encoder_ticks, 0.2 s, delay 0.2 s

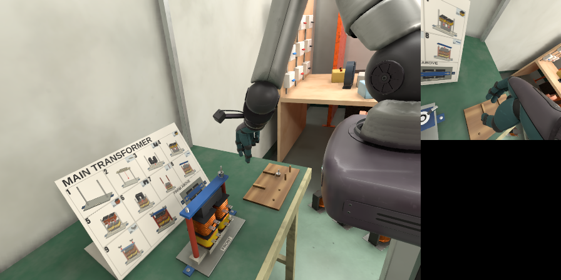R joints 35 40 31 136 57 -44 -28, 401 -94 187, 0 3 -100, 68 -73 -2, 29, tips 15 25 125, 24 68 125, 7 69 125, -10 41 66, -22 39 60. Torso joints 840. Base. Camera 111 461 539, 55 -73 -42, -82 -55 -12
2450,2501,2399,3599,2694,1545,1726,29,15,25,125,24,68,125,7,69,125,-10,41,66,-22,39,60,840,0,0,2048

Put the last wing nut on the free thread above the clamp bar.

2478,2673,2328,3410,3015,1426,1856,29,15,25,124,24,69,125,6,69,125,-10,41,66,-21,39,59,840,0,0,2048
